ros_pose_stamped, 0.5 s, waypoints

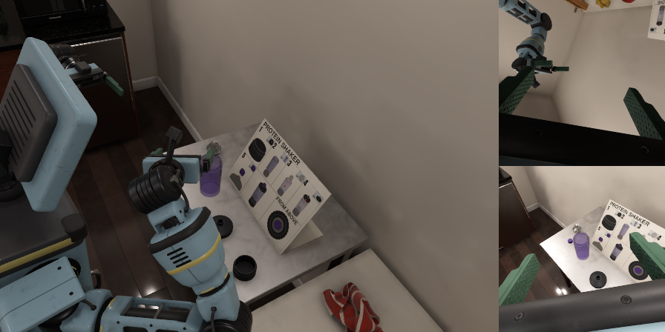R 356 -141 566, 65 63 -43, 73 -66 14, 110. L 313 255 495, 20 -96 -19, 95 24 -18, 110. Base. Camera 50 -701 1191, 47 52 -72, 79 -60 8
right_pose: {position: {x: 0.3562, y: -0.1409, z: 0.5660}, orientation: {x: -0.757, y: -0.376, z: -0.509, w: 0.162}}
right_gripper: {position: 0.1100}
left_pose: {position: {x: 0.3134, y: 0.2552, z: 0.4954}, orientation: {x: 0.429, y: 0.642, z: -0.444, w: 0.456}}
left_gripper: {position: 0.1100}
base: {forward: 0.0000, left: 0.0000, turn_left: 0.000}

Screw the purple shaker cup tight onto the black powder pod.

right_pose: {position: {x: 0.3566, y: -0.1423, z: 0.5667}, orientation: {x: -0.757, y: -0.376, z: -0.509, w: 0.163}}
left_pose: {position: {x: 0.3138, y: 0.2540, z: 0.4963}, orientation: {x: 0.429, y: 0.641, z: -0.444, w: 0.456}}
base: {forward: 0.0577, left: -0.0353, turn_left: -0.235}
